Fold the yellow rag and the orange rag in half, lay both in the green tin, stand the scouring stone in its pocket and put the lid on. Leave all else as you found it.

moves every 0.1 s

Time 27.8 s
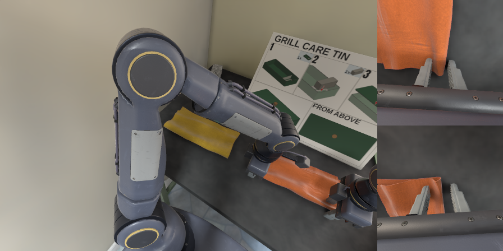C550 R600638290504600507448508415036e589536221 L553638319504600507448509415020e486535310 E535550

R503500505501500500464 L502500505500500500480
R504500507 L503501505
R503501506 L504502506
R502500504 L503505504
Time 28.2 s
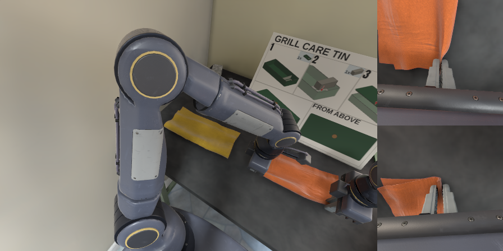C550 R602638292504600507448508415005e591537223 L554637321504600507448508415003e486536310 E535550

R503500504 L503505505
hold
hold
hold
E498500
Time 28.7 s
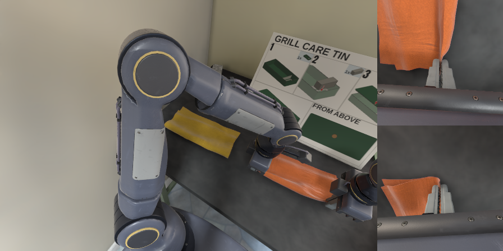C550 R602638293504600508448509415003e591537224 L554637322504600507448508415003e487536311 E535550

E481501
E451502
E418503
E394503
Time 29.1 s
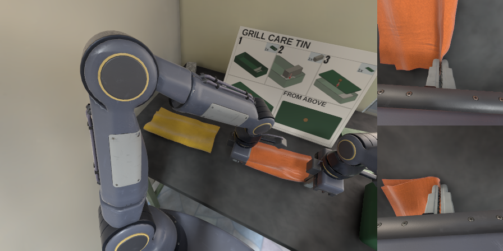C550 R588638313502600508466509406003e591537242 L535637331502600507466507406003e471536307 E523551

E388504
E404503
E437502
hold
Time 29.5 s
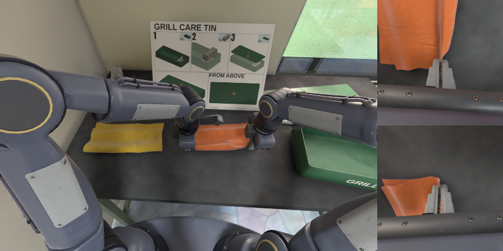C551 R553638340499600509503509400003e581537276 L497637337499600507503508400003e446536291 E501552

hold
hold
hold
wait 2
R500482500 L499486504
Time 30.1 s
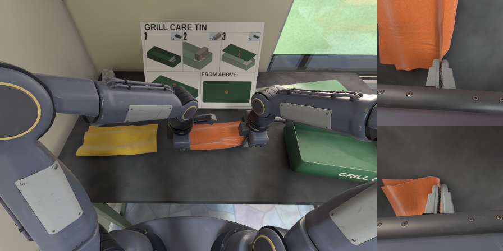C551 R550638341499600509505509401003e580537278 L494637337499600507505508400003e445536290 E500552

R500462500 L499467504
R499447500 L500450501
R499443499 L500443498
R501442499 L502441499
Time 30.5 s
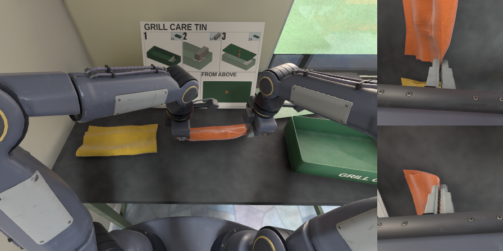C551 R550619341499600509505509401002e580535268 L494619338500600509505509401003e441533283 E500552

R504444500 L505443502
R512447504502502499500 L513447508502502500500
R521451508504504499500 L521451514504504500500
R530459511505505499500 L530459520505505500500
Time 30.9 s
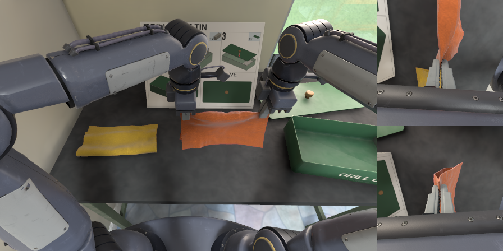C551 R555597343500599512503512401002e579534262 L499597341500599511503511401003e442533281 E500552

R535466513506506500500 L536465524506506500500e526506522
R540471515507507500500 L542472528507507500500
R542478515507508499500 L544479529508507499500
R545487516508508499500 L547488531508508499500
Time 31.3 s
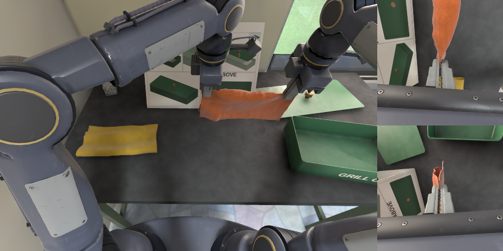C551 R570585349501598520494520402002e579534260 L515585352502598520494520402003e455536290 E500552

R544496516508507499500 L546496531508508499500
R540501515507507499500 L543501529508507499500
R534502513506506499500 L537503525507506499500
R520502507504504499500 L522502514
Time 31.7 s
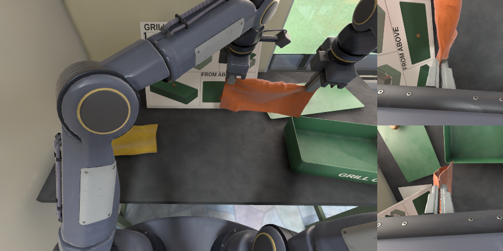C551 R587585355504596529485529406003e580534260 L533585364505596529484529406003e470543298 E500552

R507500501 L507501505
hold
hold
hold
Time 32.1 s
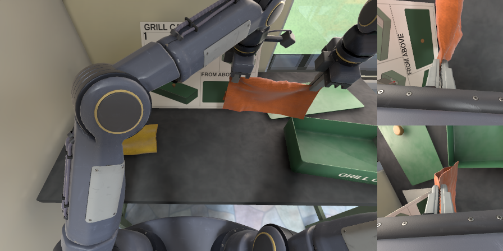C551 R589585356505595530484531406003e580534260 L535585366505595530484531406003e472544299 E500552

hold
R498499499
hold
hold
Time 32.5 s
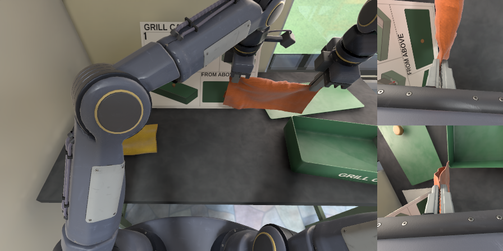C551 R589585356505595530484531406003e580534260 L535585366505595530484530406003e472544299 E500552

hold
hold
B500495500
B500485500
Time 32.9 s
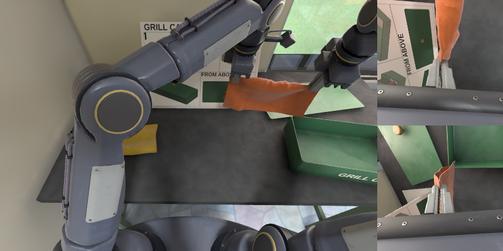C551 R589585356505595530484531406003e580534260 L535585366505595530484530406003e472544299 E500552

R500500499 B500472500
B500459500
B500448500
B500440501
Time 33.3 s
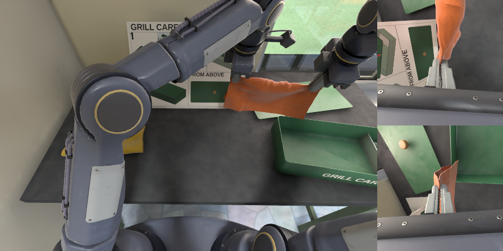C551 R589585356506595530484531406003e580534260 L535585366506595530484531406003e472544299 E500552

B500434501
B500432500
B500432500
B500434500
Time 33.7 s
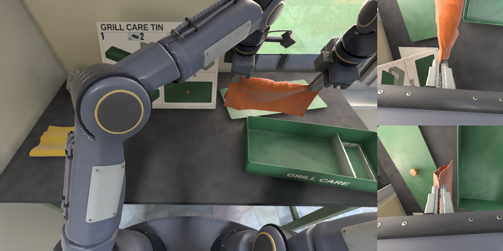C551 R589585356505595530484531406003e580534260 L535585366505595530484530406003e472544299 E500552

B500440500
B500448500
B500458500
B500471500
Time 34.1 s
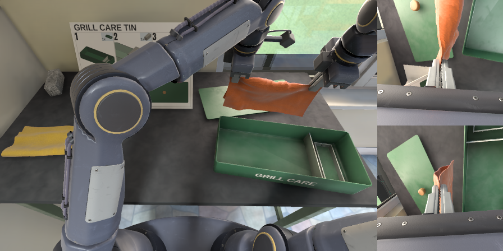C551 R588586356505595530484531406003e579534260 L534585366505595530484530406003e471544299 E500552

B500484500
hold
hold
hold
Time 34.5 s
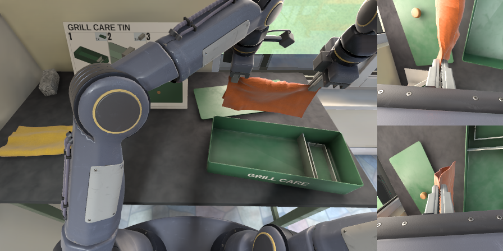C551 R588585356505595530484531406003e580534260 L534585366505595530484530406003e471544299 E500552

hold
hold
hold
hold
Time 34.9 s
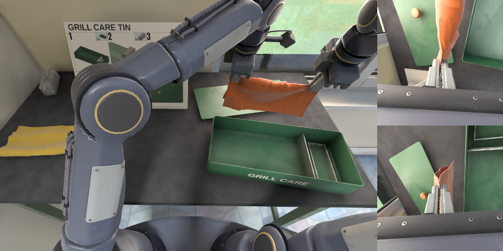C551 R589585356505595530484531406003e580534260 L535585366505595530484530406003e472544299 E500552

R499515497499500500500 L499516496499500500500
R499532493498500500500 L499532493498500500500
R498543484496500501500 L497543484496500501500
R496540475495500501500 L495539475495500501500
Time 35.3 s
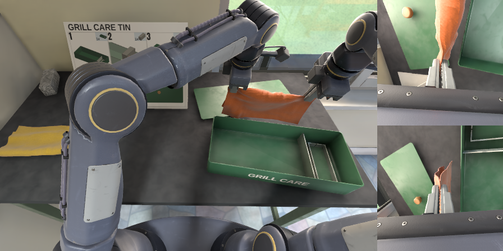C551 R589596353505596527483528405003e580534259 L535596363505596527484528405003e470543299 E500552

R493536464494500501500 L493536464494500501500
R492530458493500501500 L492531458493500501500
R492529457492500502500 L491530456492500501500
R492533459492500502500 L491532458492500501500
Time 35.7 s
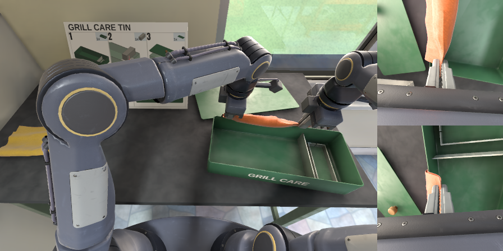C551 R586610338503598518483518403002e578533252 L532610347503598518483519403003e465540295 E500552

R492535461492500501500 L492534461492500501500
R492534462492500501500 L493535462492500501500
R493531465493500501500 L493532465493500501500e497501503
R494528468494500501500 L493528469493500501500
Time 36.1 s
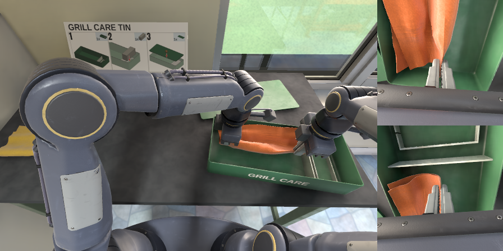C551 R584625323501600508483508402002e576533248 L529625332501600508483508402003e463539294 E500552

R494524471494500501500 L494524472494500501500
R494522474494500501516 L495522474494500501515
R496513483 L497514482
R498505493498500500500
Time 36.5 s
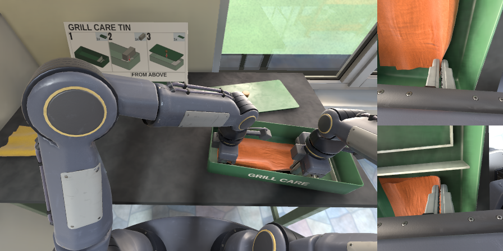C551 R582633313500600501483501401002e576533247 L528633323500600501483501401003e463539295 E500552

hold
hold
hold
hold
hold
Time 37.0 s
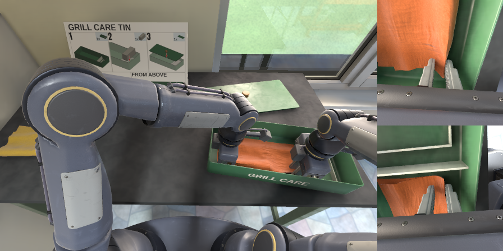C551 R582634313500600500483500401018e576533247 L528634322500600500483500401018e463539295 E500552

R500481499 L499481499
R499462499 L499462499
R497447499 L497447499
R491449500500500500517 L491450499500500500518
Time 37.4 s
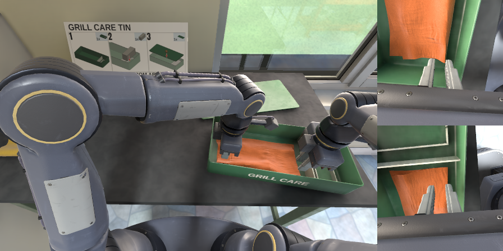C551 R581618313500600500483500401018e574533241 L527618323500600501483501401018e460537291 E500552

R477459503500499500500 L476460501
R460475504501498500500 L460475502500499500500
R448489506501498500500 L448489503501498500500
R444498507501498500500 L444498503501497500500
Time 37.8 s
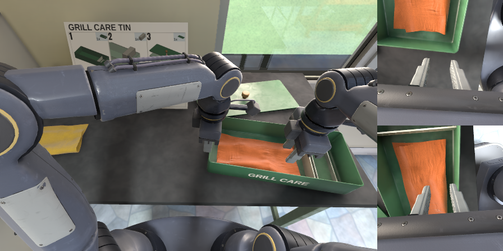C551 R565609315501600501485501401036e575534238 L511609323501600501485502401036e447533284 E500552

R444503507 L444503503
R444504506501498501500 L444504502501498501500
R443503507501497501500 L444503502501498501500
R445503507 L445503502501498500500
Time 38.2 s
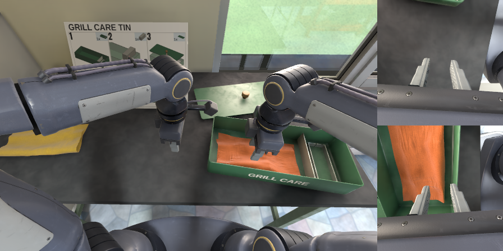C551 R542611318500600502488502401035e578534248 L488611325500600503488503401036e433532274 E500552

R445503507501498500500 L445503503501498500500
R445504506502498500500 L444503503501498500500
R444503507502498500500 L444503503501497501500
R445503507501498501500 L444503502
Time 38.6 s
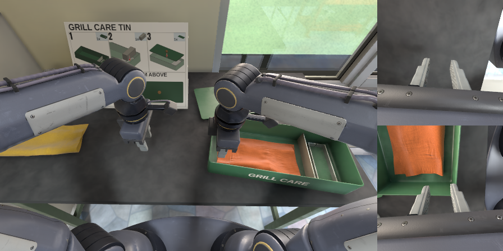C551 R520612321501600504491504400035e578534267 L466613326500600504491504400036e424532263 E500552

R445503507501498501500 L445503502501498501500
R445503507501498501500 L445503502501498500500
R444503507501498500500e471510549 L444503503501497500500
R444504507501497500500 L444503503
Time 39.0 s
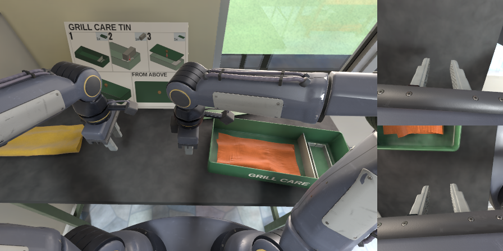C551 R498614324501600505494505400035e568537288 L443614327501600505495505400036e420534253 E500552

R446504506 L446503503501498501500
R445503506502498501500 L445503502502498501500
R445503506502498501500 L445503502502498500500
R446503507502498501500 L446502502501498500500
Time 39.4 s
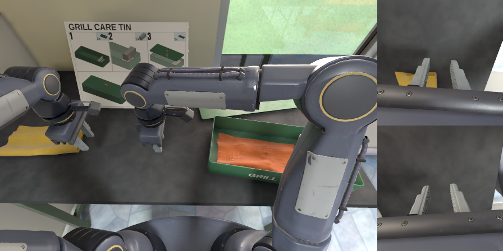C551 R475615327500600506497506400035e551541301 L421615328501600507497507400036e420534249 E500552

R446503507501498500500 L446503503501497501500
R445503507501498500500 L445503503
R445503507501497501500 L446503502501498500500
R446503507502497501500 L446502503501498500500
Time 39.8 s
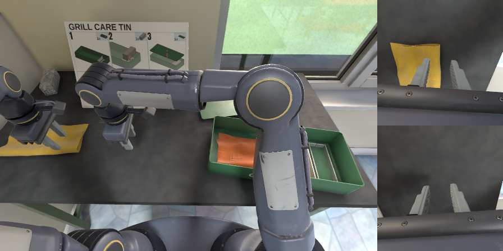C551 R452617330500600507500507400035e531549307 L398617330501600508500508400036e421533253 E500552

R452503506 L451502502501498501500
R459502504501499500500 L459502502501498501500
R475501502501499501500 L476501500
L491499500
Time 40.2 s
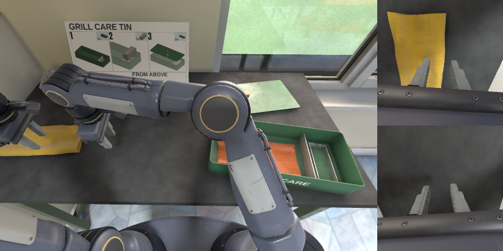C551 R438618331500600509502509400035e515556307 L384618330500600509502509400036e421534261 E500552

L501498499
hold
R501499499500500500500
hold
L502499499
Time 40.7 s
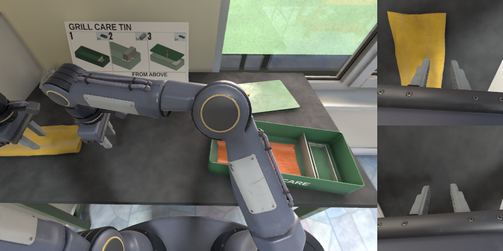C551 R438618332500600509502509400035e515556307 L384618330500600509502509400036e421534261 E500552

L503499499
hold
hold
hold
B500504500
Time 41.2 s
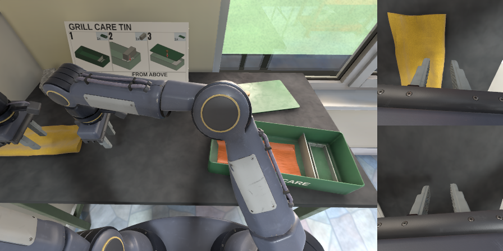C551 R438618332500600509502509400035e515556307 L384618330500600509502509400036e421534260 E500552

B500514500
B500530499
B499544499
B499555499
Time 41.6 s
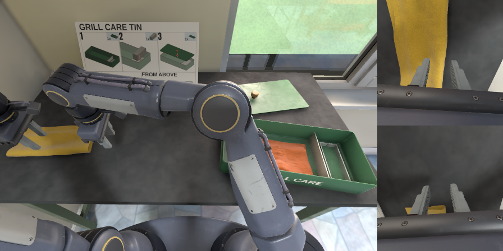C551 R438618331500600509502509400035e517556307 L384618330500600509502509400036e423534261 E500552

L500499499 B499561500
B500560500
B500554500
B499545499
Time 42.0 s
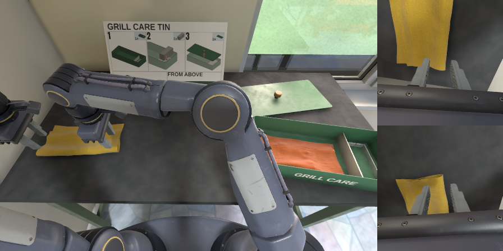C551 R439618332500600509502509400035e518556307 L385618330500600509502509400036e424534260 E500552

B499531499
B500515500
hold
hold
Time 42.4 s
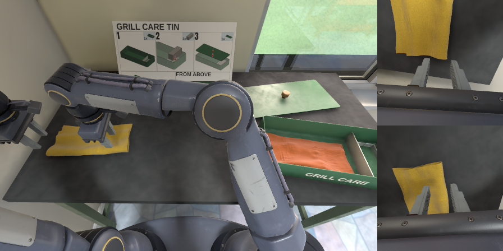C551 R439618332500600509502509400035e515556307 L385618330500600509502509400036e421534260 E500552

hold
hold
hold
hold
hold
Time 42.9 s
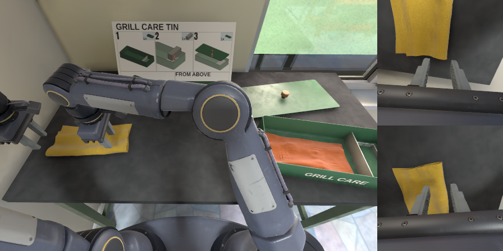C551 R439618332500600509502509400035e515556307 L384618330500600509502509400036e421534260 E500552

R504514500500499500500 L500514497500499500500
R506528501500497500500 L500528496500498500500
R507534502500497500500 L500534496500497500500
R505528501 L500528497
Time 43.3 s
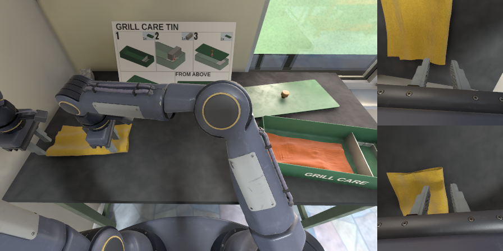C551 R440627332500600509505509401035e516557309 L384627330500600508505508400036e420534264 E500552

R503522500500499501500 L500521497500498501500
R502518499 L501517498
R501516499 L501515499
R501514500500500500488 L501514500500500500488
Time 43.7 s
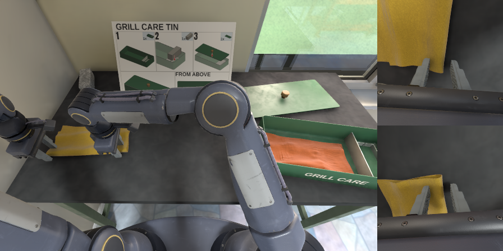C551 R441635332499600509506509401035e516559311 L384635329499600508506508401036e420535268 E500552

R501509501 L501509501
R501503502500500500477 L501503502501500500476
R501500504 L500500504
R500500505500500500485 L500500506501501500477
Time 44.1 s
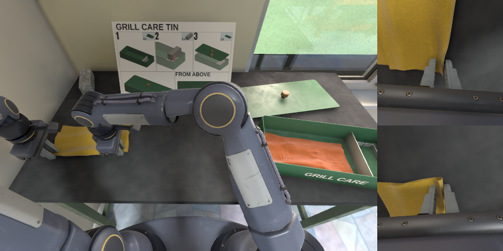C551 R441638333499600508506508401012e515560312 L384638330499600509506509401012e419535270 E500552

R500500506 L500500506
R501500506 L501500506500500500500
R501500506 L501500506
R501500505 L501500505
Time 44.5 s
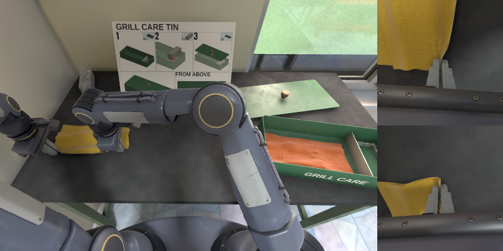C551 R440638336499600508506508401003e515561313 L383638332500600508506508401003e419536272 E500552

hold
hold
hold
R501482501 L501482501
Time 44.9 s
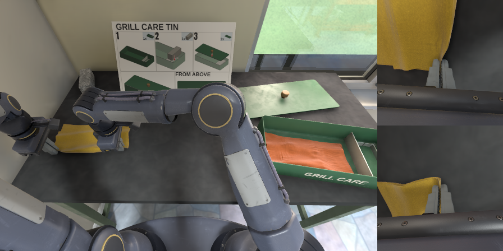C551 R440638336499600508506508401003e515562313 L383638333500600508506508401003e419536273 E500552

R501463501 L501463501
R501447499 L501447500
R502445497 L502445498
R503443499 L503443499
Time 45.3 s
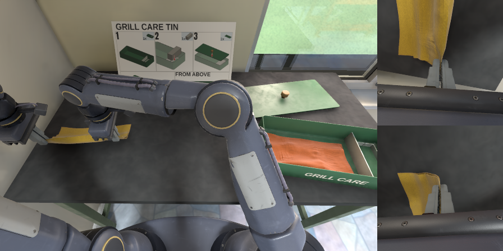C551 R441620337499600509506509401002e516557309 L384620333499600509506509401003e421534264 E500552

R507445500e501491492 L508444501
R520453501501501500500e513488495 L521452504500501500500
R534460503502501500500 L534460506501502500500
R546472505502502500500 L545472508502502500500
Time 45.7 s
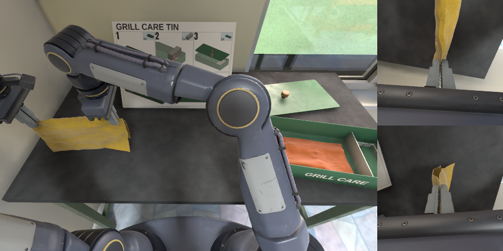C551 R448600337499600510505510401002e522551306 L391600335499600509505509401003e421533257 E500552

R551481506502502499500 L551481510503502500500
R553487506502503499500 L554487511502502500500
R553487506502503499500 L554487511502503500500
R555487506502502500500 L555487511502503499500
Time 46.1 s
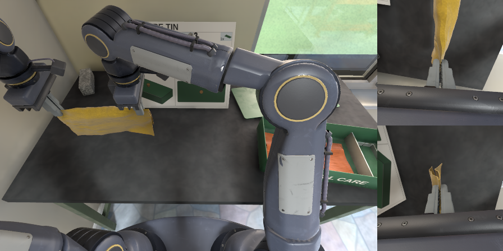C551 R468594340500599513502513401002e540543303 L412594339499599512502512401003e421533254 E500552

R555487506502502500500 L555487511503502499500
R554487506503502500500 L555487511503502500500
R553487506502503499500 L554487510503503500500
R555488506502503499500 L556488511
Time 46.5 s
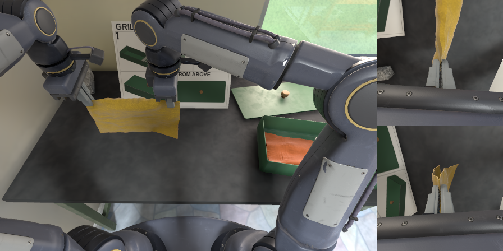C551 R490589343500599516499516401002e557538295 L433588344500599516499516401003e421533257 E500552

R555489506502503499500 L555490511502502499500
R554491506503502500500 L555491511503503499500
R553492506503502500500 L554492510503503499500
R555493506503502500500 L556493511503503500500
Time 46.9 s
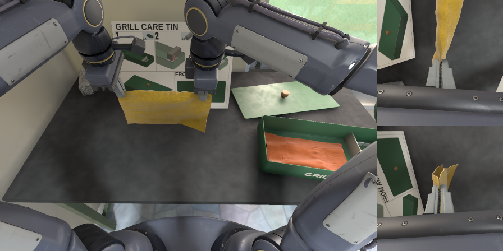C551 R512585346501598520496520402002e570535283 L456585349501598519495519402003e425533266 E500552

R554495506502503499500 L554495511503502500500
R555496506502503499500 L555496511503503500500
R555497507502503499500 L556497511503503499500
R555499506503502500500 L556499511503502499500
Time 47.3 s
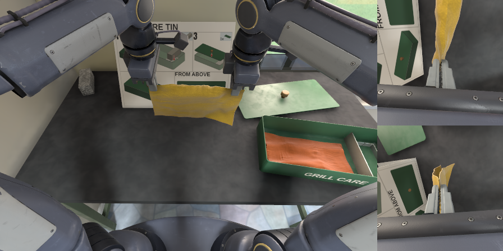C551 R534583349502597522492522403002e577534272 L478583354502597522492523403003e433532276 E500552

R554500506503502500500 L556500511503502499500
R554500506503503500500 L554501511503503500500
R554501507502503499500 L555501511503503500500
R555501506502503499500 L555501511503503500500
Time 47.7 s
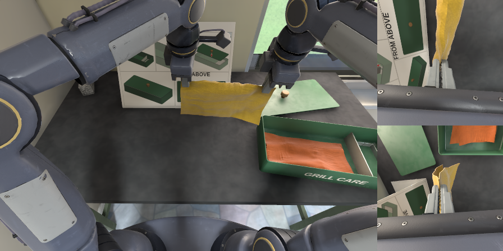C551 R556584352503597526489526404002e579534263 L501584359503597526489526404003e446534286 E500552

R554501506503502500500 L554501511
R554501506503502500500 L555501511503502499500
R552500506503503499500 L553501510503503499500
R547500505502503499500 L548501509503503499500
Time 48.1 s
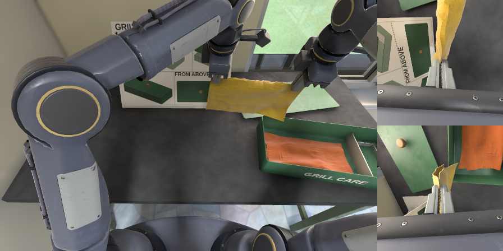C551 R578585355504596529486529405002e580534260 L523584364504596529486529405003e463539294 E500552

R541500505502502499500 L542501508
R524500503 L525500505502501500500
R509499500
hold
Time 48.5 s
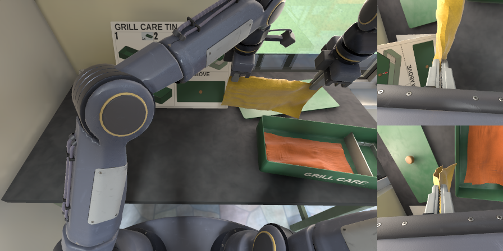C551 R589585357505595530484530406002e580534261 L534585366504595531484531406003e473544298 E500552

L497499499500500499500
L499500499
B500498500
B500488500
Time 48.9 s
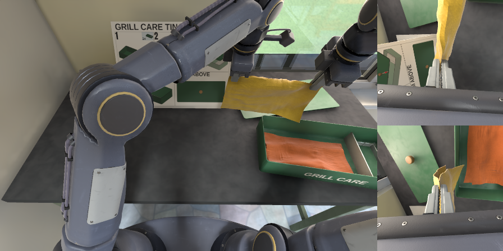C551 R590585357505595530484531406002e580534261 L534585366505595531484531406003e473544298 E500552

B500473500
B500458500
R503501499501500501500 B500447500
B500440500
